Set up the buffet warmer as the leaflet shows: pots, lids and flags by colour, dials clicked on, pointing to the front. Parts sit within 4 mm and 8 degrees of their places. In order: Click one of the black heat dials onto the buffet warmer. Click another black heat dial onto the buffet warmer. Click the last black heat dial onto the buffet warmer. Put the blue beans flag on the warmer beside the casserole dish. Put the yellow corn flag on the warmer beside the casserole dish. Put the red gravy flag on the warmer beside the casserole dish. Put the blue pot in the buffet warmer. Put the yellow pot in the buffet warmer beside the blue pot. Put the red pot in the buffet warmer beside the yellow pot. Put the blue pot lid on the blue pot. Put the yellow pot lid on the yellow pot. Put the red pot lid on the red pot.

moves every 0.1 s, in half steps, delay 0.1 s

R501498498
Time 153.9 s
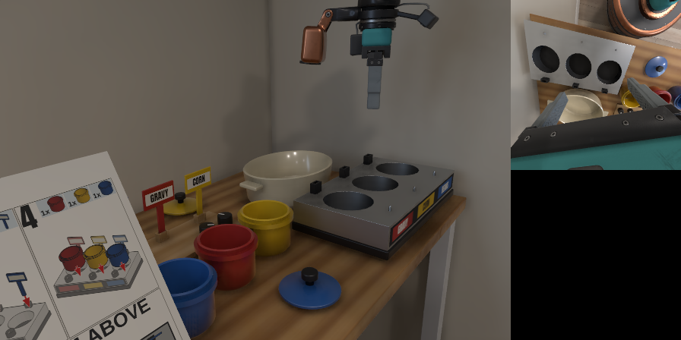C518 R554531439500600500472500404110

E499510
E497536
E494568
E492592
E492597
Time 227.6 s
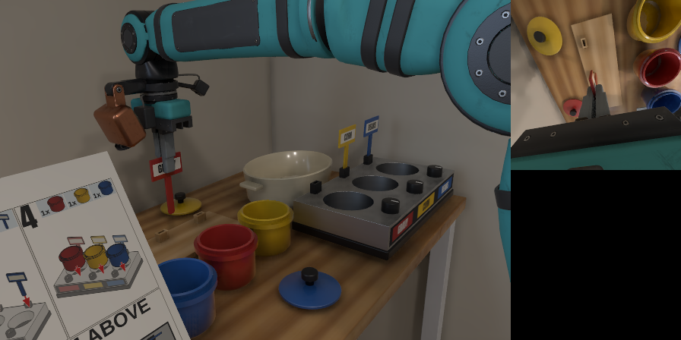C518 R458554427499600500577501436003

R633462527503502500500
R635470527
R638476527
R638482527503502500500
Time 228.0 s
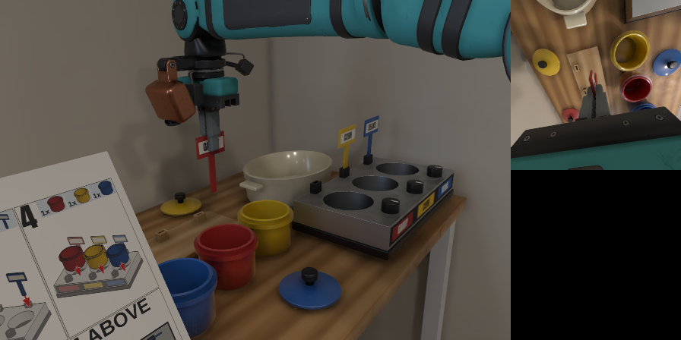C518 R480547432498600501576502435003

R640486528
R640490528
R638494529502502499500
R636498528
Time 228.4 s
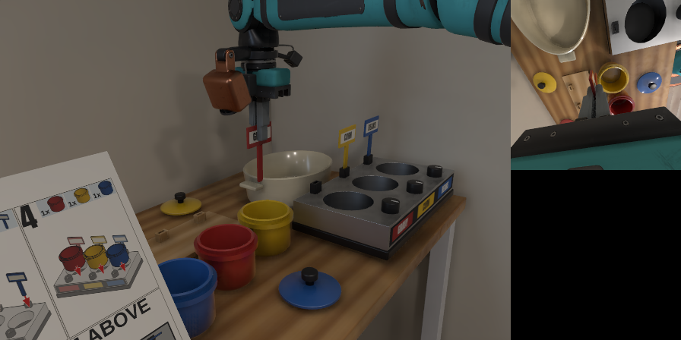C518 R502545437498600502576503434003

R620502525502502499500
R601504518
R570508513
R543510507
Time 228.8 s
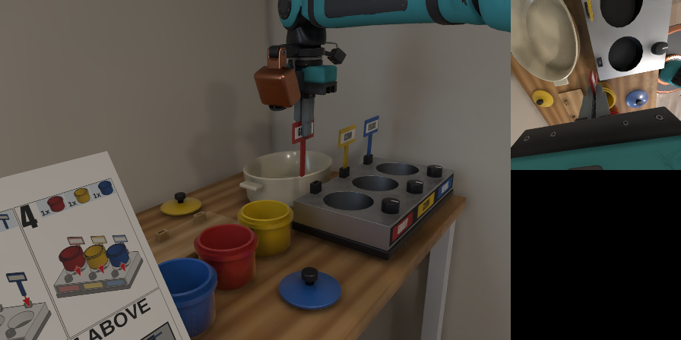C518 R523545441498600502575503434003

R521508503500500500500
R510508499
hold
hold
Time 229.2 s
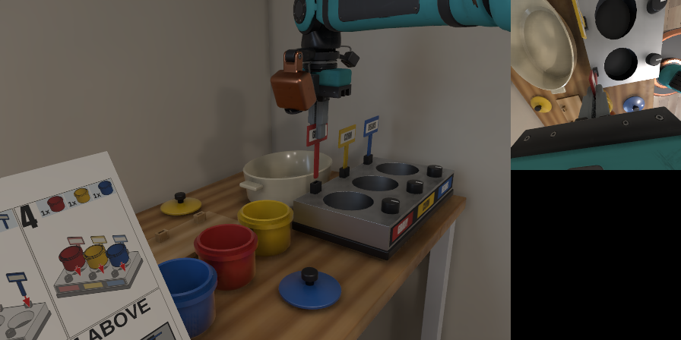C518 R528547442498600502575503434003

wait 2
R501498499
R501502499501500499500
R500506500
R500510497
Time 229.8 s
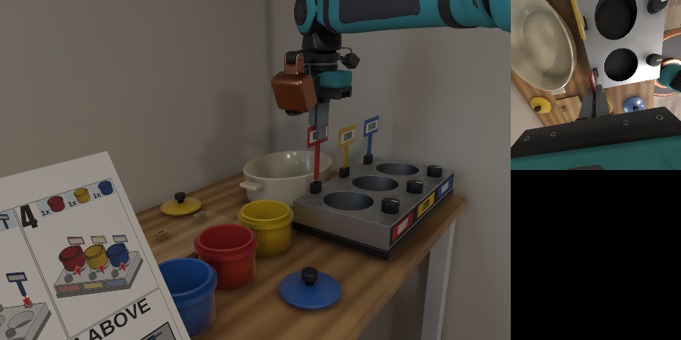C518 R528548443498600502575503434003

R500510497
R501510499
R503508497
R503508497
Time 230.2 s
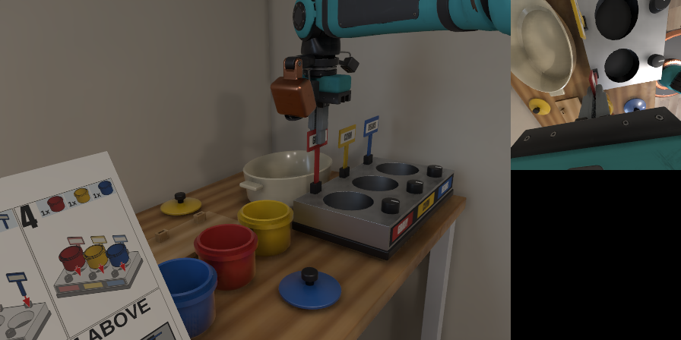C518 R528550443498600502575503434003

R503510497
R502510496
R502510496
R503510497
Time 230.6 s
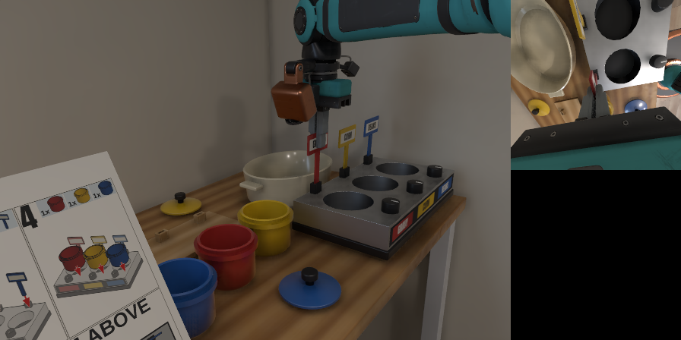C518 R528552443498600502575503434003

R503510497
R503510497
R502508496
hold
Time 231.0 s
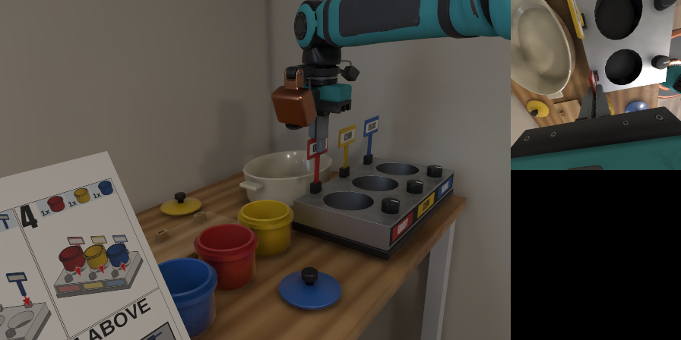C518 R528554443498600503575503434003

hold
R503498497
hold
hold
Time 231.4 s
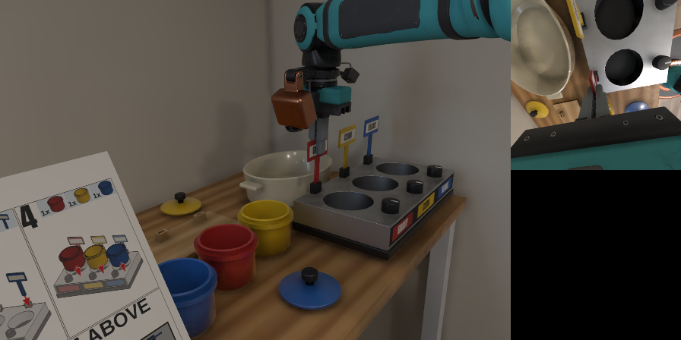C518 R528555443498600503575503434003

R503498497500500500527
hold
hold
hold
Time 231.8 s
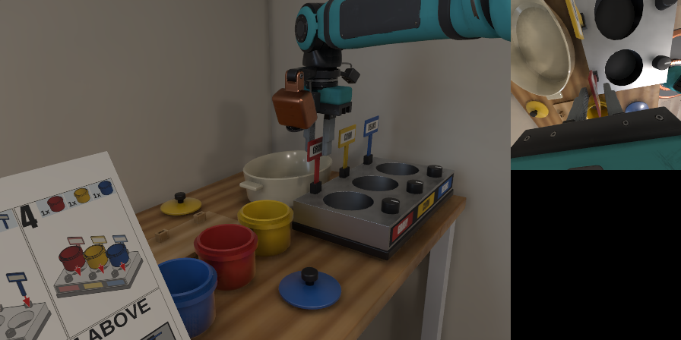C518 R529555443498600503575504434030

R500484497
R500462497
R496440490500498500500
R489428478
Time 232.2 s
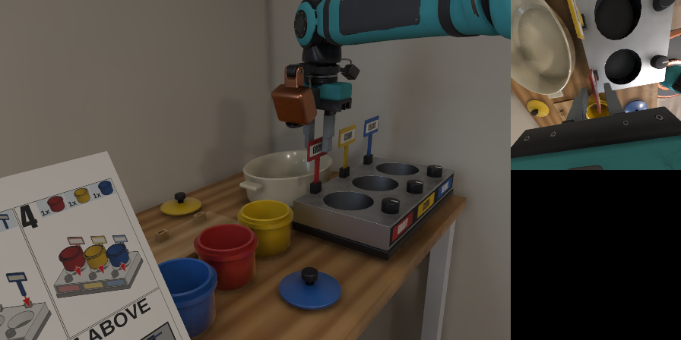C518 R528552443498600503575503434030

R472432456500492500514
R453444427500482500500
R438460406499470498500
R432474398499460498500
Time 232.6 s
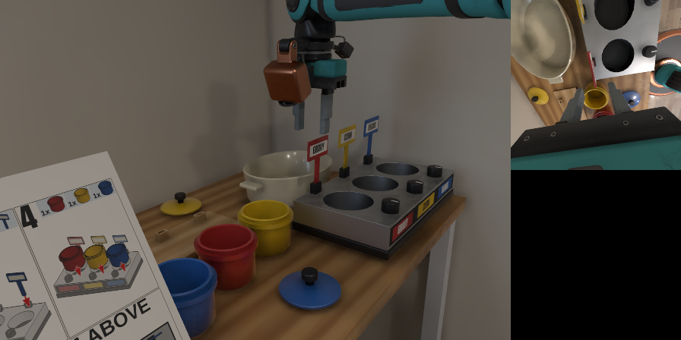C518 R523541435498600502579503439044

R432484398499456498500
R433492400500454500500
R434496402498452501500
R433502401498452501500
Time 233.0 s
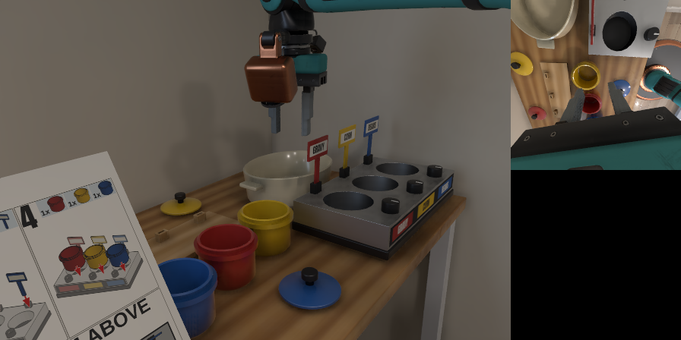C518 R512539418499600502592502460044

R434508403498452501500
R434512403498452501500
R436520404498452499500
R436524405498452498500
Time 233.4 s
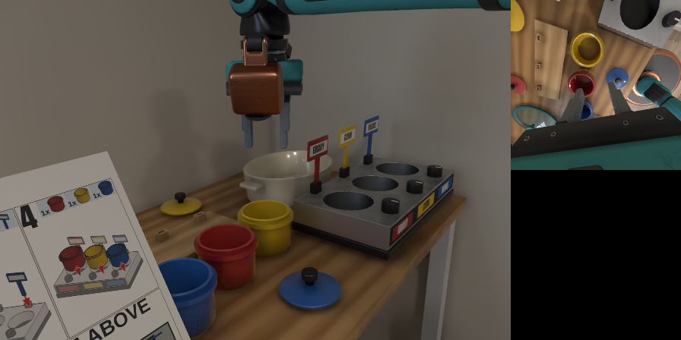C518 R500541403499600501599501487044

R437532406500452500500
R438540410500452500500
R442552411498452500500
R443564415498454500500
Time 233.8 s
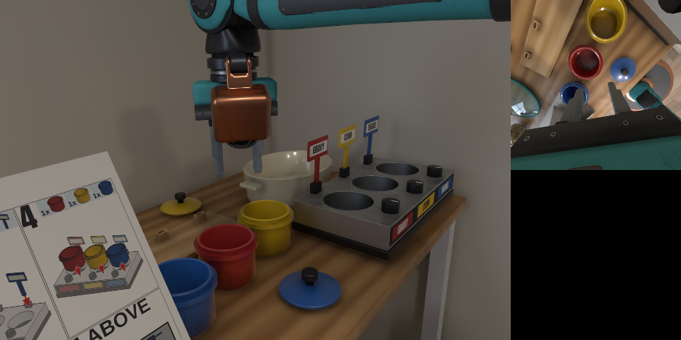C518 R490546387500600501599500515044

R451576426498458500500
R460586438500468500500
R474580458499478502500
R486564475
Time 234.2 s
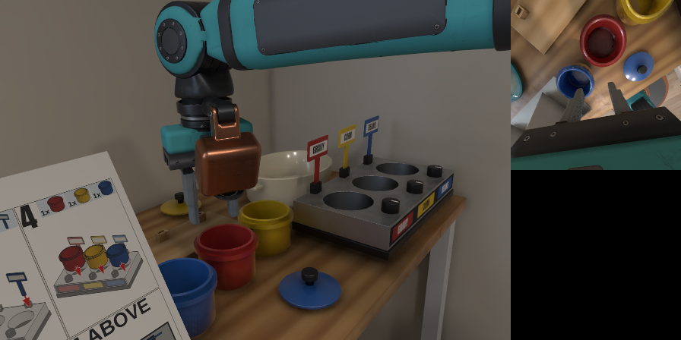C518 R481559376500600501593499537044

R494540489
R498524495
R499514497
hold
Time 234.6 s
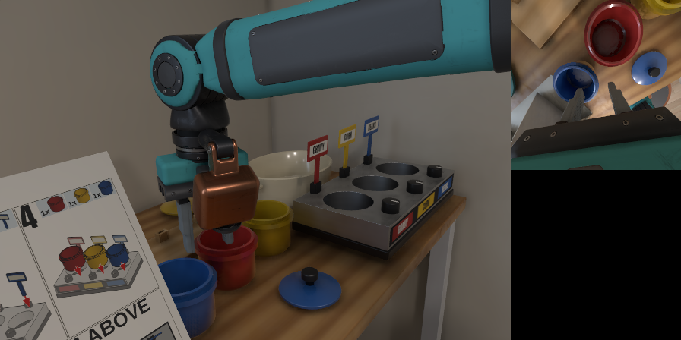C518 R480567374500600500592500540044

hold
R503498499
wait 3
R501512498500500500486
R503528499
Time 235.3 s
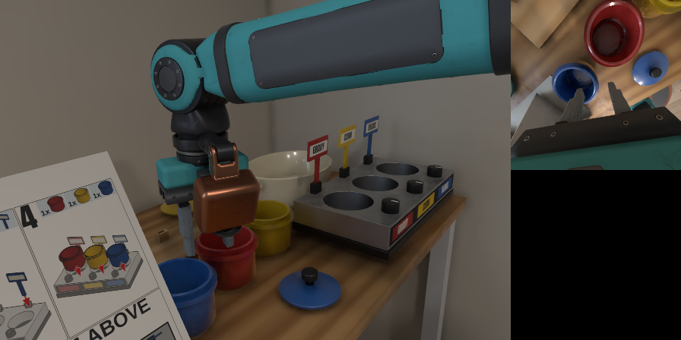C518 R480568374500600500592500540044

R503544499
R503550499
R502546496
R501538498
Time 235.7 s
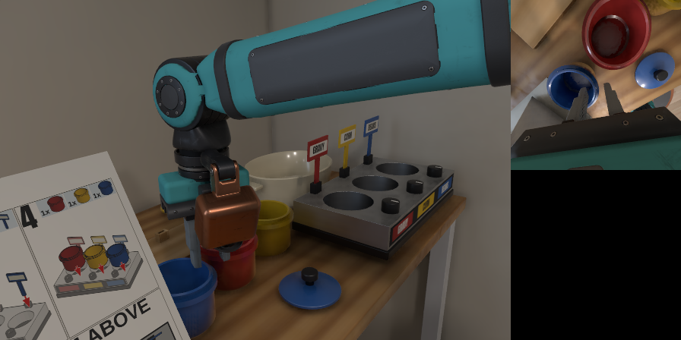C518 R480574374500600500592500540030

R501526498
R503516499
hold
R503502499
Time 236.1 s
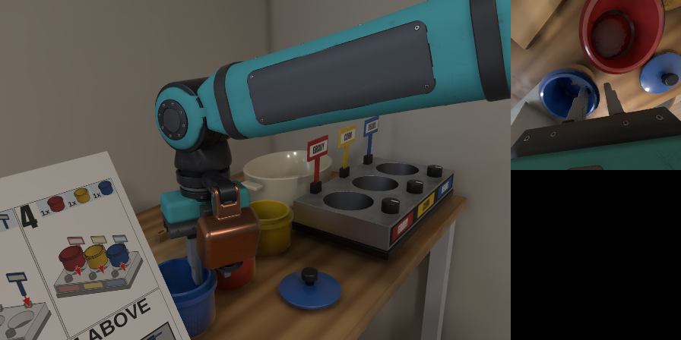C518 R480579374500600500592500540030

hold
R501498498500500500470
hold
hold
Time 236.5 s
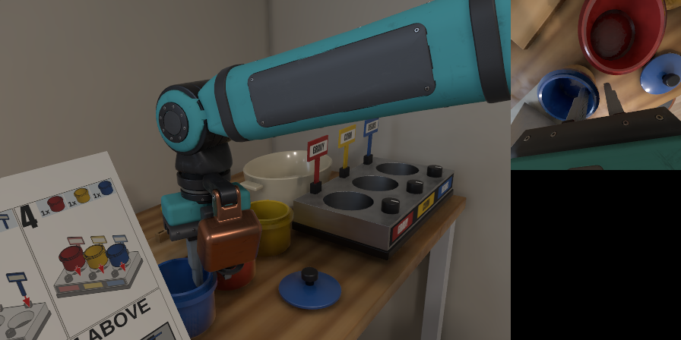C518 R480580374500600500592500540026

hold
R503486499
R503462499
R503426499
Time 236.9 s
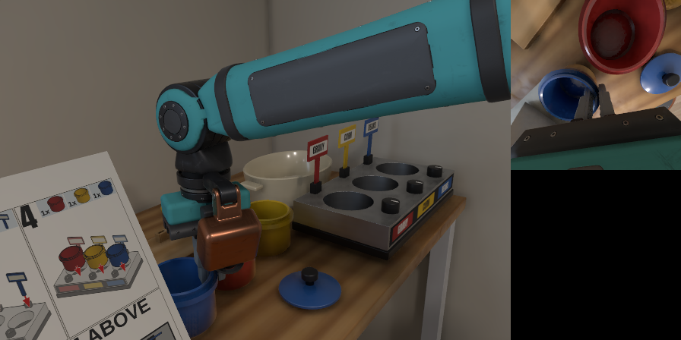C518 R480579374500600500592500539012

R503392499
R521382502500502500500
R549394513500506500500
R581420530500512500500
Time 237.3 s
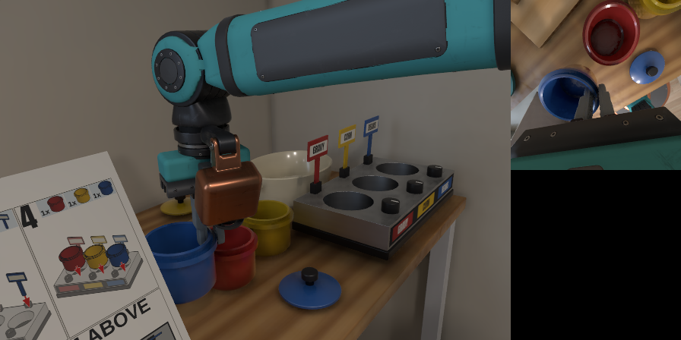C518 R482563374500600500592500539012

R604442548500522500500
R615460561500532500500
R617472570500540500500
R617480576500544500500
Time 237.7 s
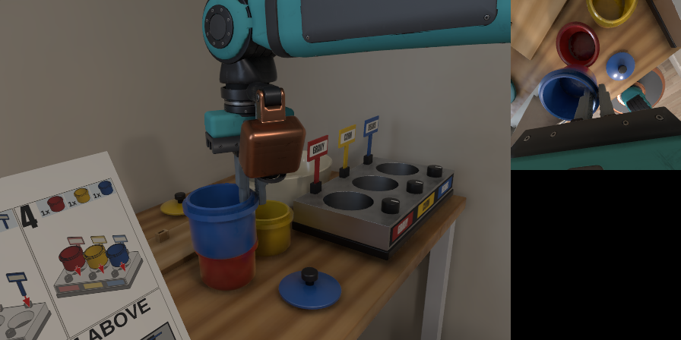C518 R498554382500600500596500527012

R615484578502548500500
R613486581502548498500
R612488583502550498500
R609490584500548498500
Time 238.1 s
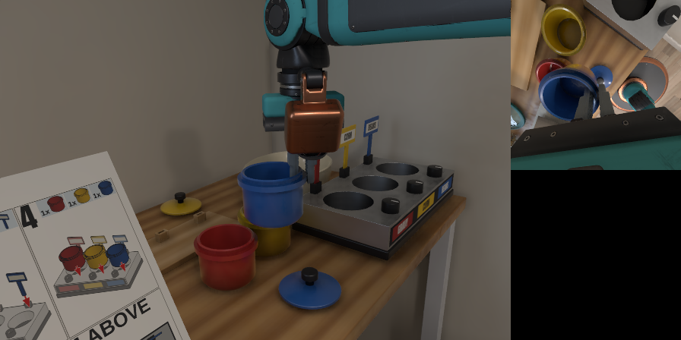C518 R517551395500600500600500500012

R609492585500550500500
R607494586500548500500
R608494587502550500500
R607496589502548500500
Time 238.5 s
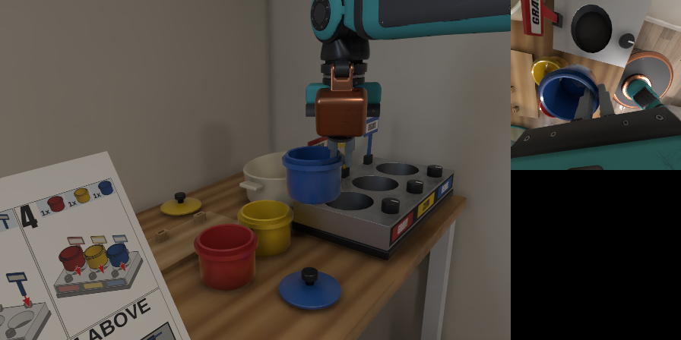C518 R534550409500600499596500473012

R605498590502550499500
R604500592502548499500
R603500592502550499500
R601500594502548499500
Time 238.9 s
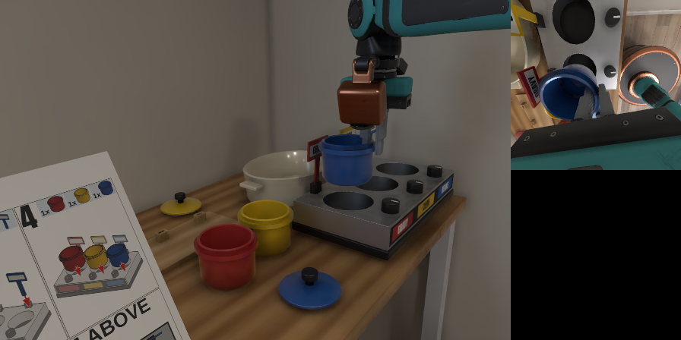C518 R552550424500600500585500447012

R600502594502550499500
R599504597500548500500
R598506600500548500500
R596510605500542500500
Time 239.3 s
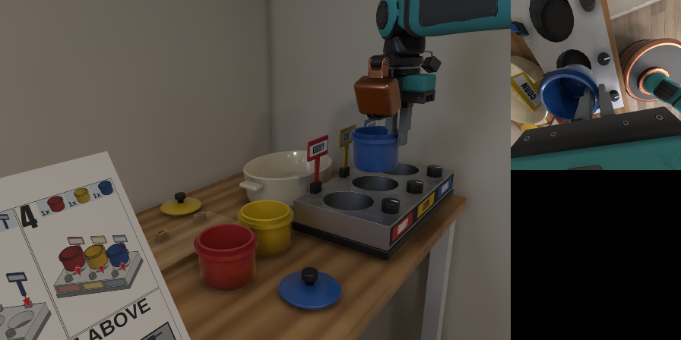C518 R568551440500600499567500425012

R592514608501536498500
R582522602503528500500
R563528590503518499500
R541532567503510499500
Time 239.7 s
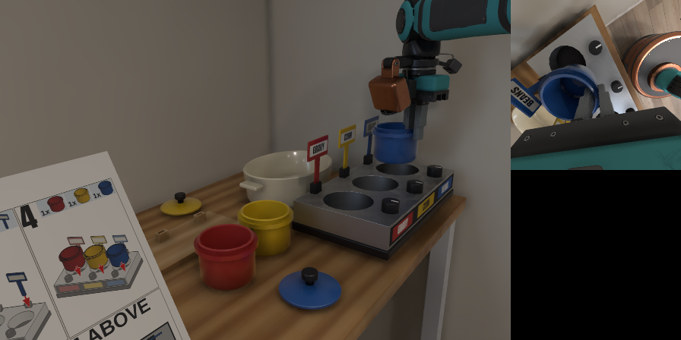C518 R582554458500600499550500414012

R520530541
R510524519
R504514505
R502508501
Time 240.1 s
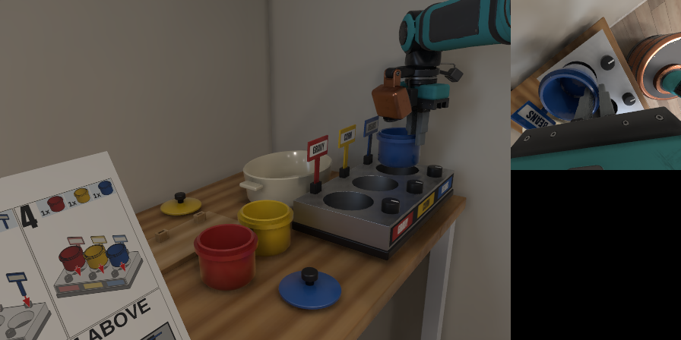C518 R586559465500600500548500412012

hold
hold
hold
hold
R501514498
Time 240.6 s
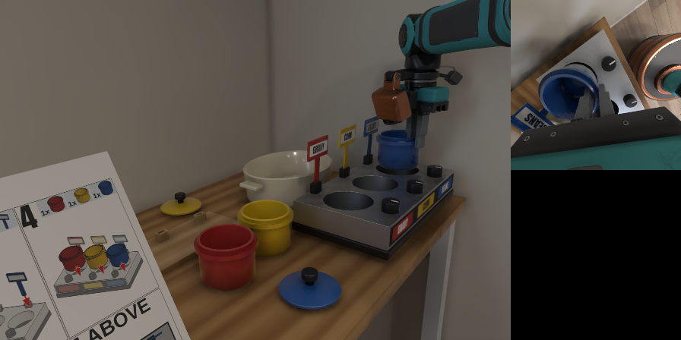C518 R586560465500600500548500412012

R501532498
R499550497
R499554497
R501550498
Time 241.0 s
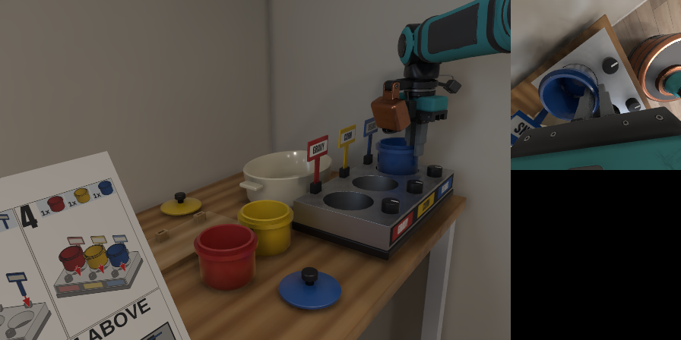C518 R586566465500600500548500412012

R501542498
R502528496
R502516496
hold
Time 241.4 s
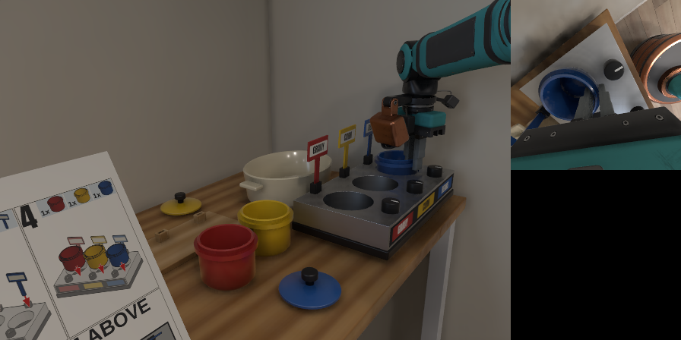C518 R586573465500600500548500412012

hold
R501500498
hold
hold
R501496498502500501500
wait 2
R502496496500500500500
R502496496500500500513
hold
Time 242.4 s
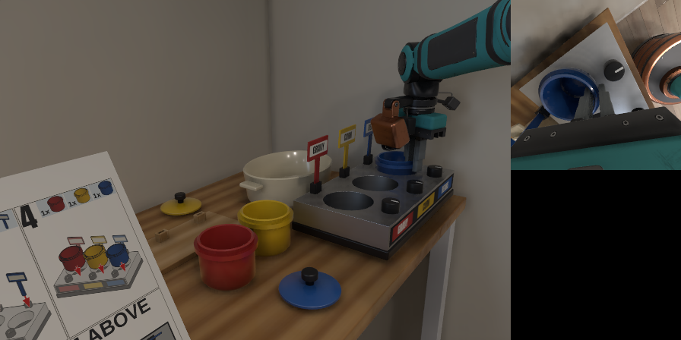C518 R586574465499600501548501412012

hold
R501498498
R501490498498500499500
R501468498
R496440495
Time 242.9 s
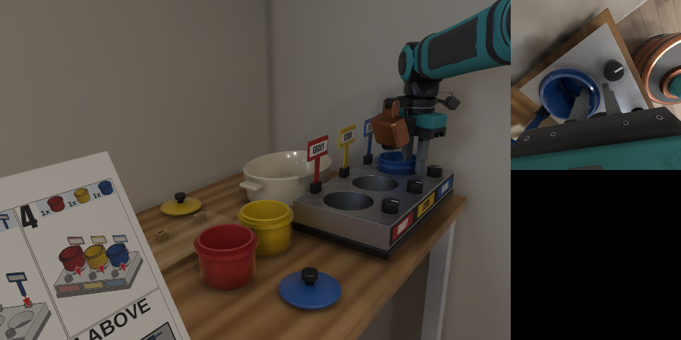C518 R586573465500600501548501412025

R484408487
R466392475500500500519
R443390458
R424402443500498500500
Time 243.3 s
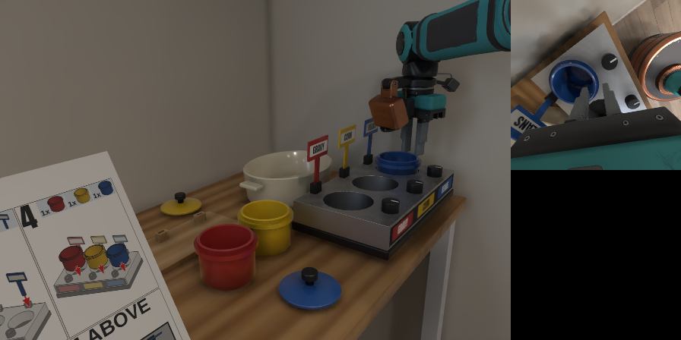C518 R584561464500600500548500412034

R408422431500496500500
R399438426
R394452423499496502500
R390464422499496502500
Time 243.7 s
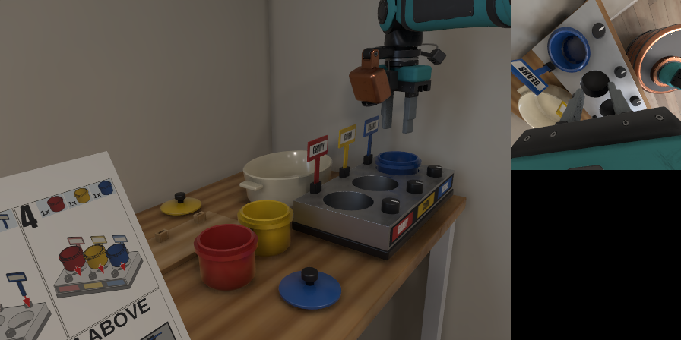C518 R569547454501600500549500413044

R387476420499496502500
R386486418499496502500
R386494417499496502500
R387504417499496502500
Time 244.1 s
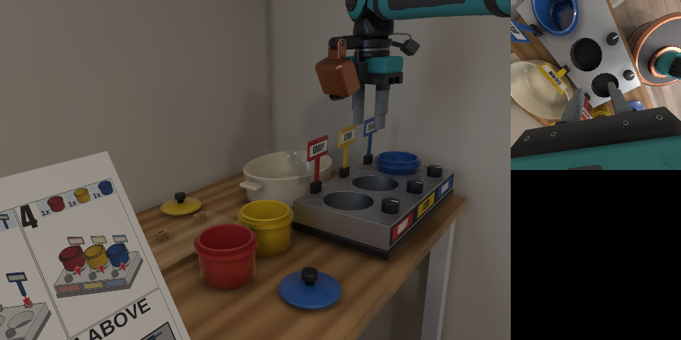C518 R551542441501600500551500414044

R386512418
R386522419499496502500
R388532419
R392546424499496502500
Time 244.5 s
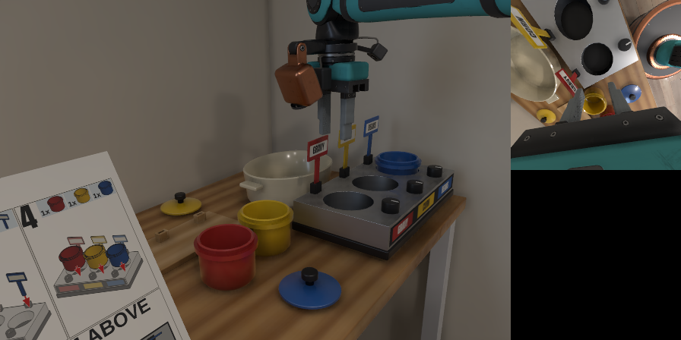C518 R532544428501600500553500415044

R398562426499496502500
R409574435
R429584447
R450582463501498503500
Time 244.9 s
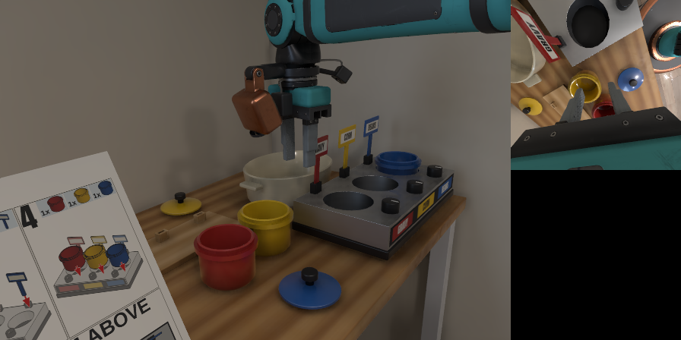C518 R514553416501600500554499416044

R472566477
R487546487
R494528494
R498516496
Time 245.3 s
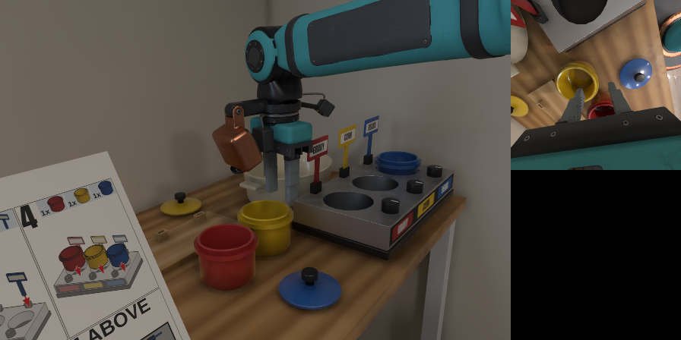C518 R508565411500600500555500417044

R499508497500500500500
hold
hold
hold
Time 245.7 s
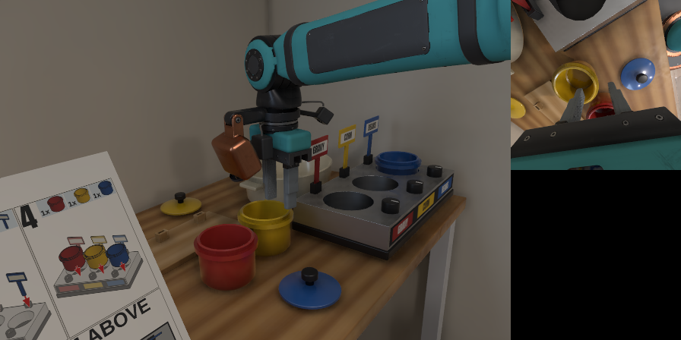C518 R507567411500600500555500417044

R501512498500500500486
R501528498
R501544498
R501550498
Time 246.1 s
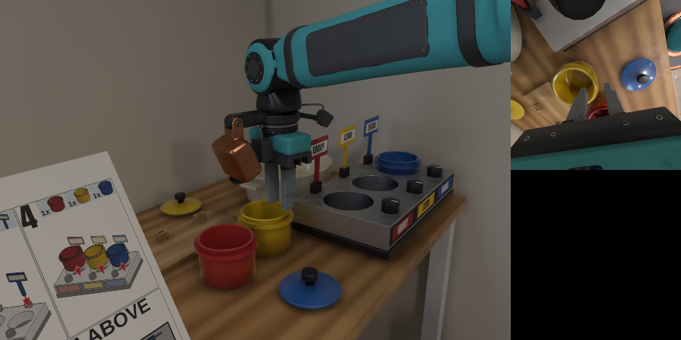C518 R507569411500600500555500417030

R502546497
R502536497
R502526497
R501516498
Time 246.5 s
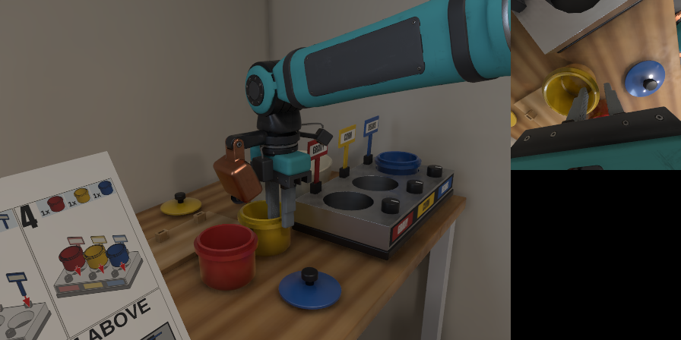C518 R507577411500600500555500417030

hold
hold
hold
R502498497500500500470
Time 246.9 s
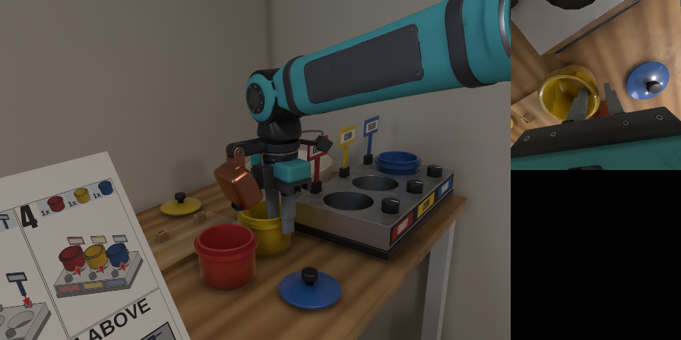C518 R507580411500600500555500417030

hold
hold
hold
R501486498
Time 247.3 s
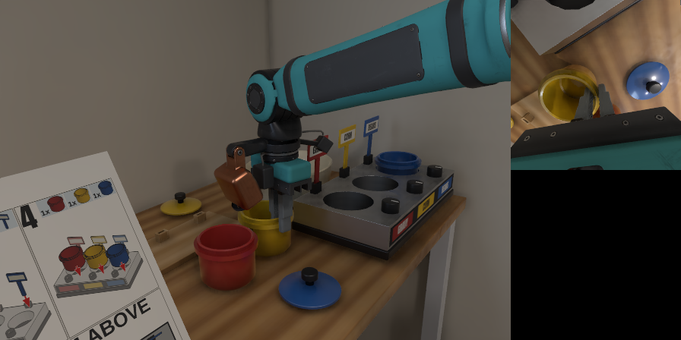C518 R507580411500600500555500417012

R501464498
R501434498
R501404498
R514392493
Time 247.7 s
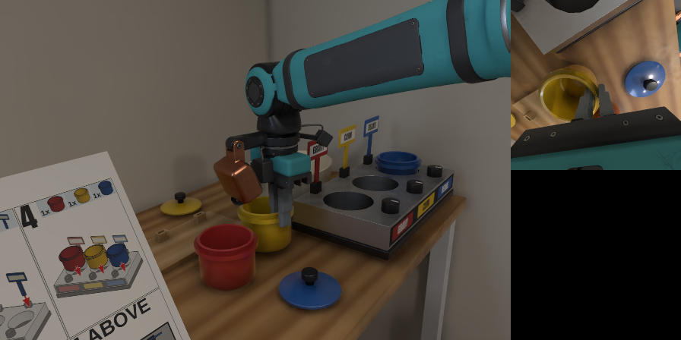C518 R507576411500600499555499417012

R537396484
R568414478502502501500
R596430475
R616444483502504501500
